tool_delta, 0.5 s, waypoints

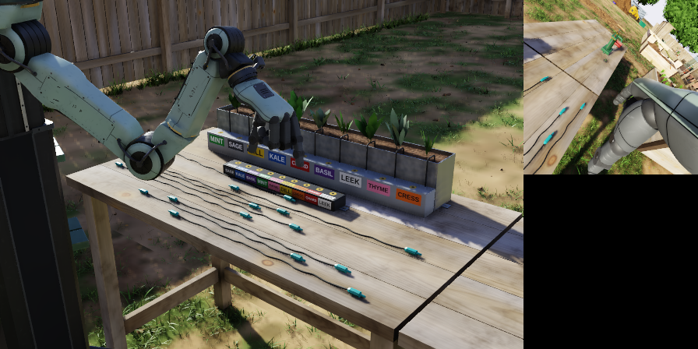R 18 445 1196, 0 100 0, 74 0 -67, 83, tips 20 -13 148, 19 125 148, 8 53 94, -14 49 82. Base. Camera 760, -1 38 92, 100 3 0

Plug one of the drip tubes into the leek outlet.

R500500520500500500501t500500500i500500500m500499495r500500498 B500500500
